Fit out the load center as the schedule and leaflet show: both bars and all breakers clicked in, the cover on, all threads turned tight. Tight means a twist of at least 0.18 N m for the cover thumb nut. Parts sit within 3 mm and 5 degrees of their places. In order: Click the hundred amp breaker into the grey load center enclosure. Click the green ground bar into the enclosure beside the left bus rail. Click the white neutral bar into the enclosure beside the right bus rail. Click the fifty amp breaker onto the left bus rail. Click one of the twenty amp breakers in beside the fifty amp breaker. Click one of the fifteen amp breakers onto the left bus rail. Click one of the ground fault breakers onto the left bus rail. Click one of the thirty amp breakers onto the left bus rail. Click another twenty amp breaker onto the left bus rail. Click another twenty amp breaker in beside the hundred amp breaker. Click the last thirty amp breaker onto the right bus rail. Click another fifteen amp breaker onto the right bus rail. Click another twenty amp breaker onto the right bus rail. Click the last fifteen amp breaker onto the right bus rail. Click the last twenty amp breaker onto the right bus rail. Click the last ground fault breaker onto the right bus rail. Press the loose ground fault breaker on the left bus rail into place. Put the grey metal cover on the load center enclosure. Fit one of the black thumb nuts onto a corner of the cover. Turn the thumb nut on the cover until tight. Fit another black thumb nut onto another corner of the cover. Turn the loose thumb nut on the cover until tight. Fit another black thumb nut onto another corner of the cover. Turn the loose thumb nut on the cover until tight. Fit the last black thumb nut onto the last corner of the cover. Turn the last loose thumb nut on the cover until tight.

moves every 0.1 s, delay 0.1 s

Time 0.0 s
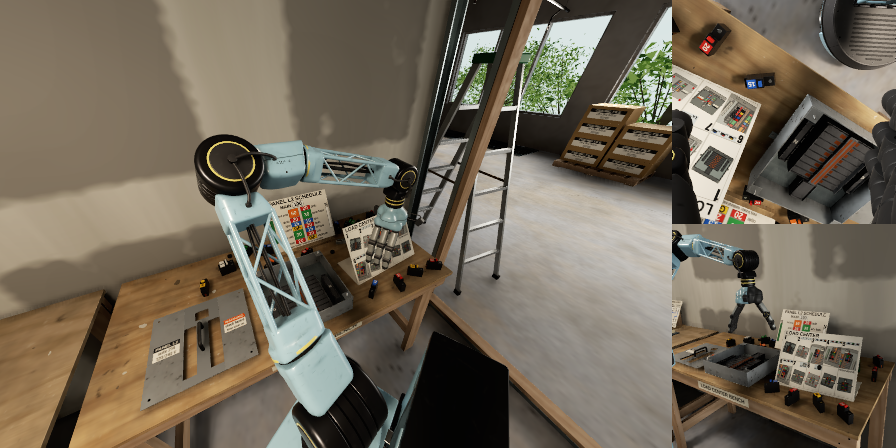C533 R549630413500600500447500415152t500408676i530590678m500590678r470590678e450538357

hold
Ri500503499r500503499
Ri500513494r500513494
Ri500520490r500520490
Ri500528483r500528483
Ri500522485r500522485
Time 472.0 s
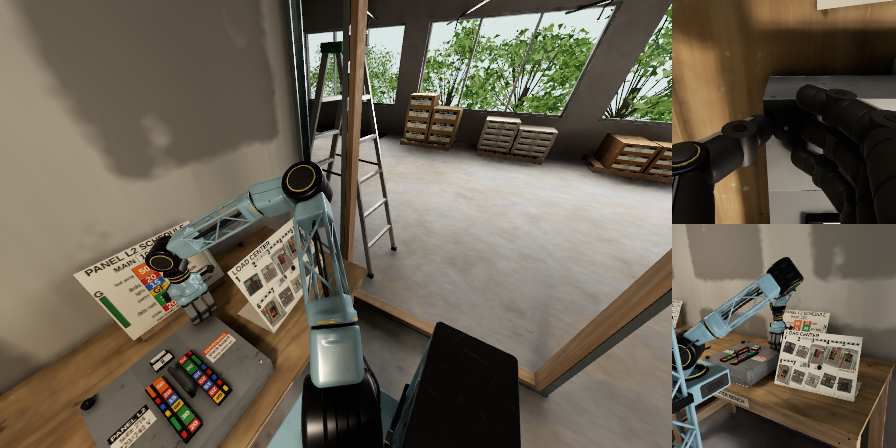C533 R377676377501600500578499437022t500478676i530518678m500524678r470518678e482562393

R500499500500546500500t500518493i500493497r500493498e494480485
R501499499500547500500t500517493i500494498m500487496r500494498
R501499498501548500500r500496499e492479482
R501499498501548500500m500485496
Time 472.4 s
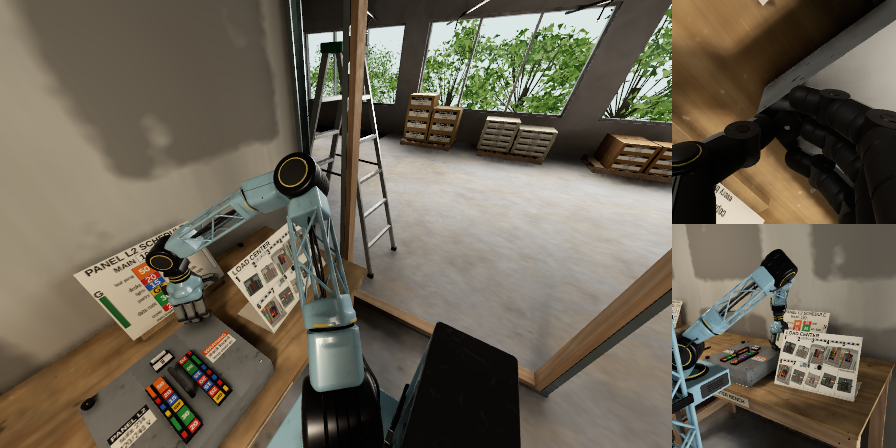C533 R377677377500600499525499403019t500481674i530511675m500524678r470512675e480554387

R501499497500548500500
R500499497500548500500i500499500r500499500
R500499497500549500500e489482480
R499499497500549500500t500516494
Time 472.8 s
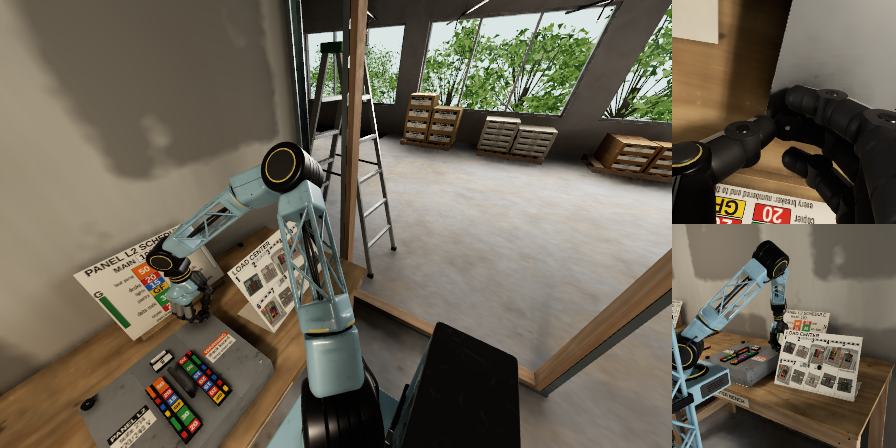C533 R378677377500600500458500409018t500481674i530510674m500523679r470510674e476546379

R499499497500550500500t500515494
R499499497500544500500t500514495i500501501m500487496r500501501
R498499497500526500500t500513495
R498499498500509500500i500502501m500488496r500502501
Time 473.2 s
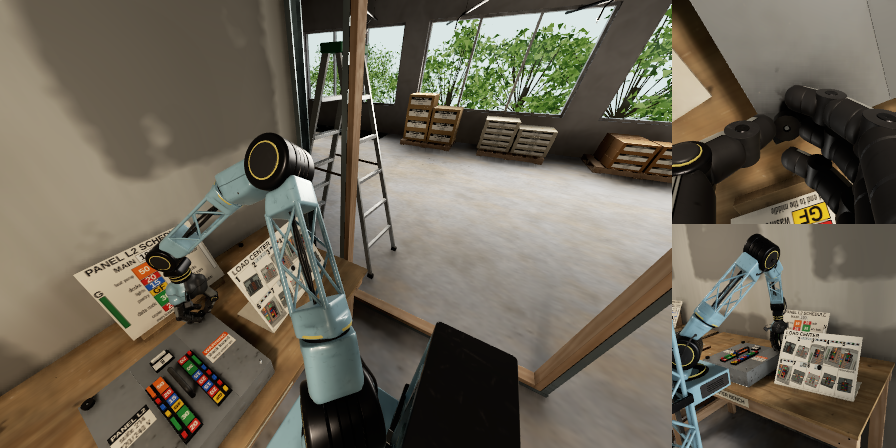C533 R378677377500600500410500457019t500481675i530509675m500523679r470510675e471539370

Rt500512495m500489496
Rt500511496m500490497r500502501
Rt500515494i500499500m500487496r500499500
Rt500523489i500495498m500483494r500495498
R498500498500506500500t500524489e499501500
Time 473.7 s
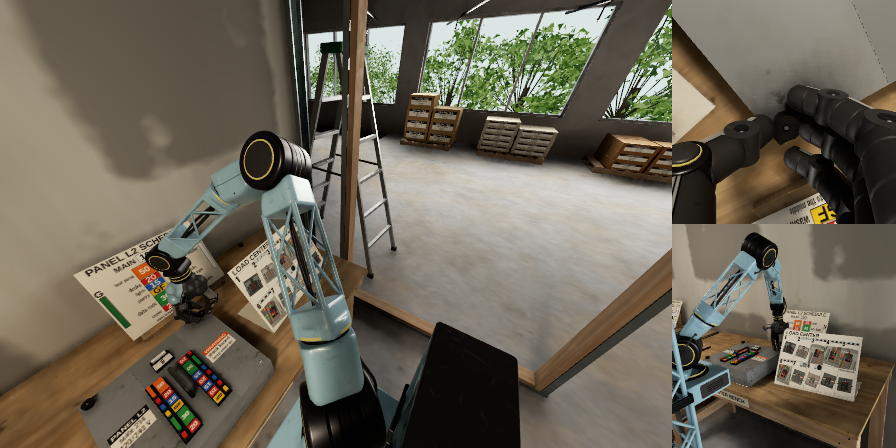C533 R378677377500600500406500465019t500480675i530511676m500523679r470511676e470538369

R498500498500524500500t500525489i500494498m500481494r500494498
R498499497500540500500t500524489m500481493
R497499497500548500500i500498499m500480493
R496500498500550500500e486489479
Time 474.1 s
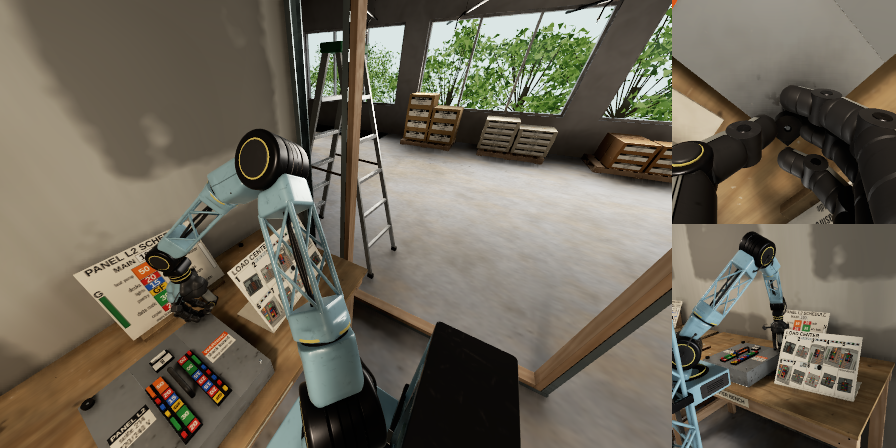C533 R378676377501600500400501494018t500482675i530505673m500523679r470505674e468536365

R496499498501551500500e487490480
R496499499501551500500
R496499499501551500500
R496499500500551500500
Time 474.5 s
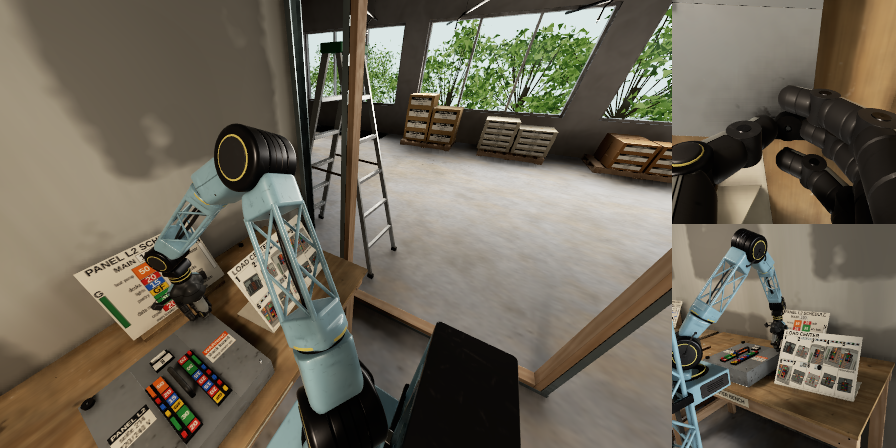C533 R378676376501600500421501562018t500482675i530504673m500523679r470504673e463531357

R496499501500552500500
R496499501501553500500e487494481
R496499502501553500500
R497500502501552500500t500522490m500478492
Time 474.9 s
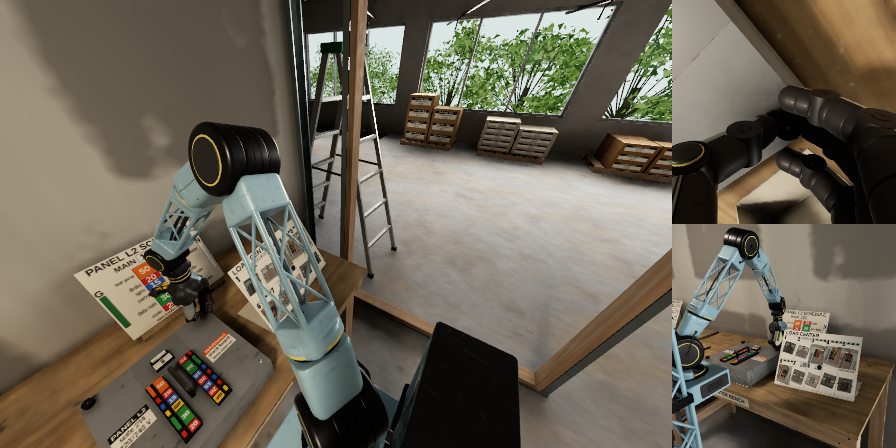C533 R378676376501600499483501599018t500483675i530504673m500524679r470504673e457528349

R497499503501552500500
R498499503501550500500
R498500503501541500500e492498488
R497499505501531501500t500521490
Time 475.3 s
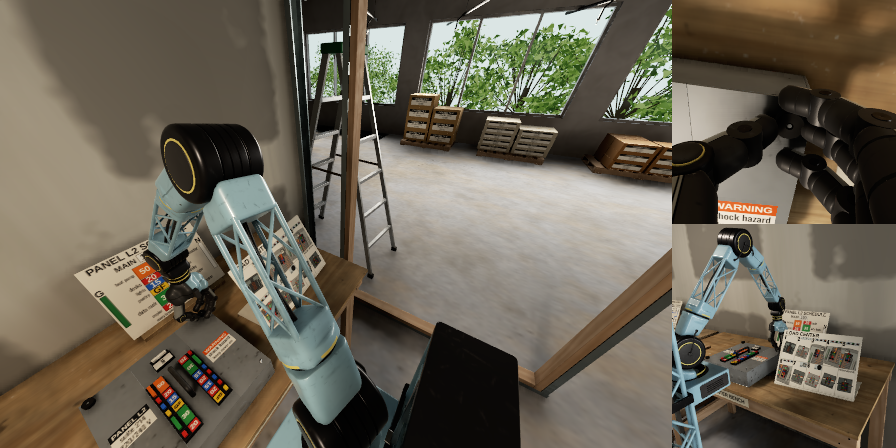C533 R378676375501600499552500585018t500483675i530504673m500524679r470504673e452526341

R498500506501523500500m500477492
R500500504500517500500t500519491
R501501503500509500500
Rm500475491
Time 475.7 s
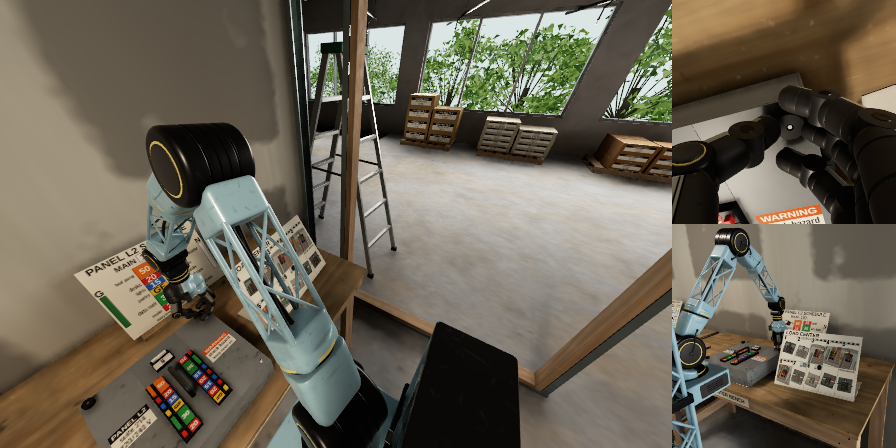C533 R377676376500600500579500562017t500485674i530504673m500525680r470504673e451526338

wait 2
Rt500509496m500487496
Rt500501500m500499500
Rt500499500i500501500m500501500r500501500
hold
Rt500500499i500502500m500501499r500502500
Rt500500499i500502500m500502499r500502500
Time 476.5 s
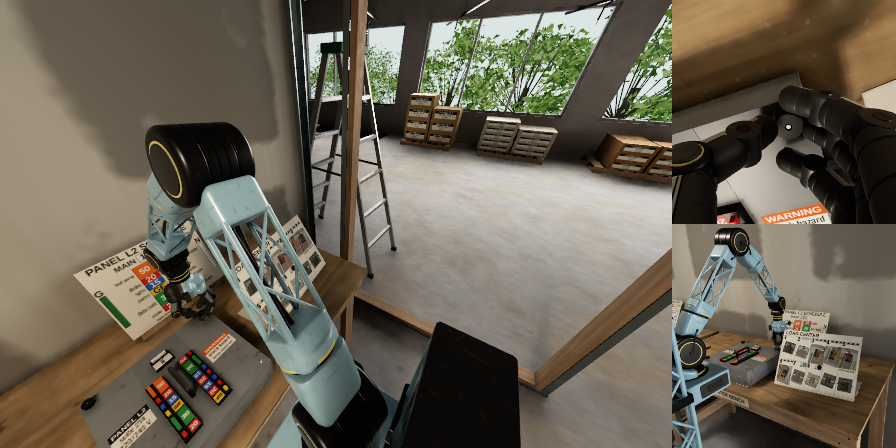C533 R377676376500600499581501559021t500482674i530505673m500526680r470505673e451526338

Rt500497500i500506501m500505500r500506501
Rt500490501i500515503m500506500r500516503
Rt500487501i500518504m500504499r500518504
Rt500487501i500515504m500501499r500515503
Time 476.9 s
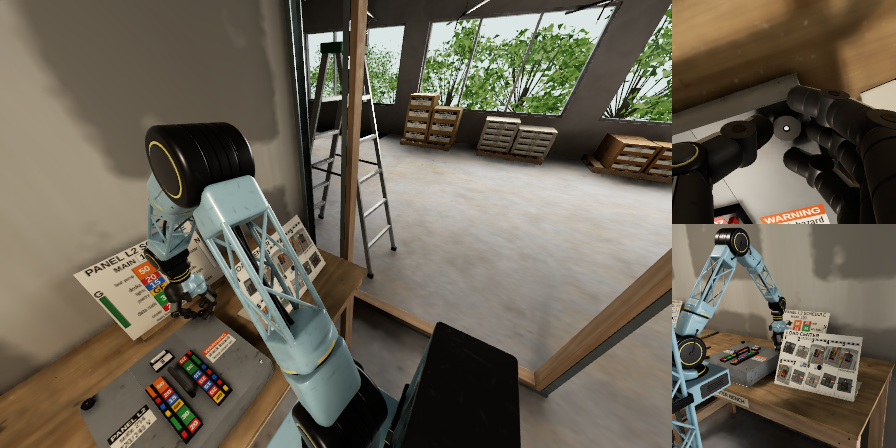C533 R377676376500600500581500559031t500477675i530514675m500531679r470515675e451526337

Rt500494501i500509502m500498499r500509502
Rt500499501i500505501m500497500
Rt500502501m500496500
Rt500502500
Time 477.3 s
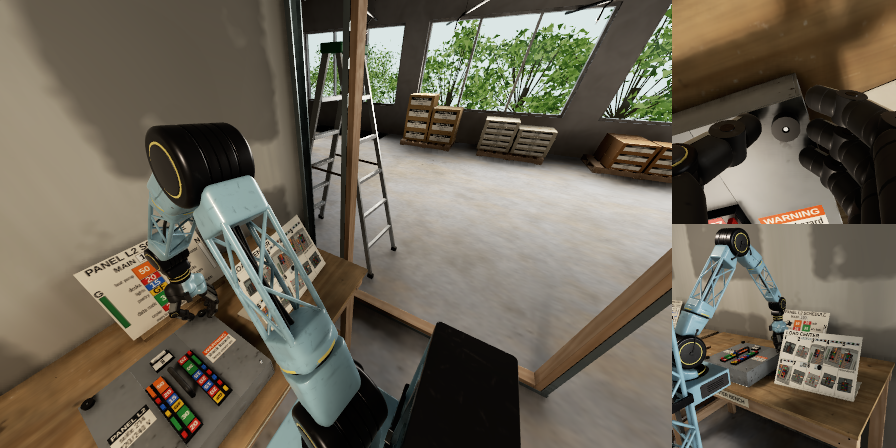C533 R377676376500600500581500559038t500468676i530526678m500530678r470526678e450526338

hold
R500500500500499500500
hold
Rr500501500
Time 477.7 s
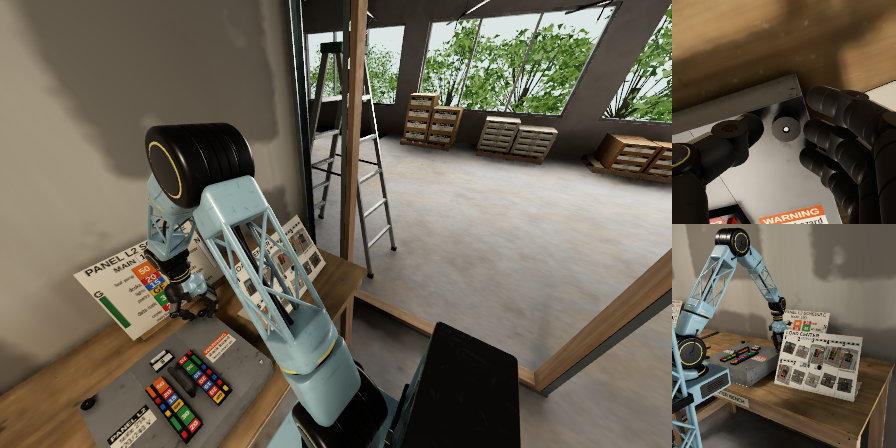C533 R377676376500600500580500560034t500470676i530527678m500527678r470527678e450526338

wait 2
Rt500501499m500499499
Rt500504499i500499500m500497499r500498500
R500500500500499500500t500501500i500501500m500499500r500499500
R500500500500497500500t500504500i500498500m500498500r500498500
R500500500500490500500t500499500i500500501m500501500r500500501
R500500500500480500500t500499500m500501500
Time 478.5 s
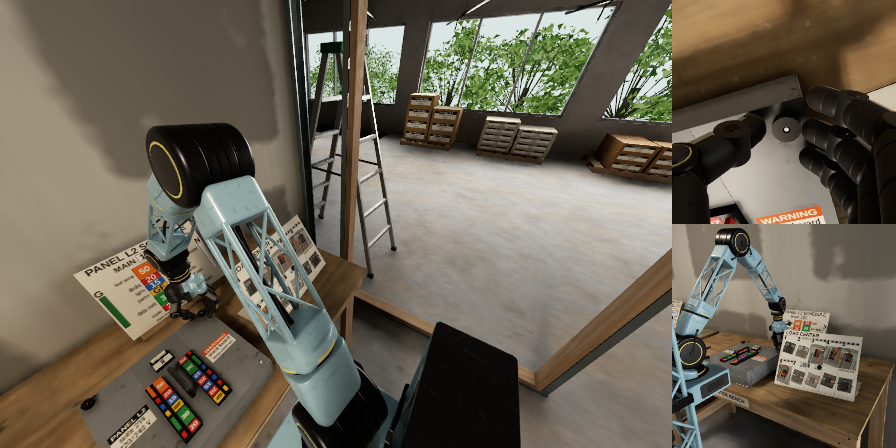C533 R377676376500600500578500563029t500473675i530526678m500525678r470526678e451526338

R501500500500466500500r500501500
R500500499500455500500
R501499500500450500500e513503519
R500499500500449500500
